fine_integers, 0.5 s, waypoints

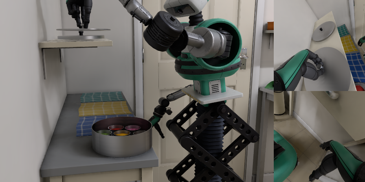R 193 -256 603, -16 -4 -99, 97 17 -17, 96, tips 15 -12 123, 21 106 124, 4 106 125, -13 107 122, -28 104 102. L 535 153 1234, 0 1 -100, -42 91 1, 9, tips 15 -34 124, 24 -57 125, 6 -59 125, -11 -43 56, -22 -42 50. Base. Camera 507 1237 1211, -14 -97 -21, -99 15 -2
19279,-25618,60346,-19494,-23219,2039,9600,1497,-1205,12306,2111,10567,12423,396,10634,12532,-1254,10670,12162,-2815,10437,10222,53459,15321,123419,6801,-30663,-154,899,1544,-3433,12387,2370,-5747,12529,631,-5917,12488,-1056,-4272,5552,-2202,-4216,5045,0,0,0

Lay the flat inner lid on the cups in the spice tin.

19263,-25605,60356,-19497,-23223,2044,9600,1492,-1200,12307,2112,10562,12425,393,10631,12533,-1256,10666,12164,-2816,10434,10224,42663,30580,123516,6781,-30635,-160,0,1769,-5158,11779,2148,-4716,12138,600,-5015,12077,-1080,-4300,5518,-2158,-4212,5043,-7,23,2
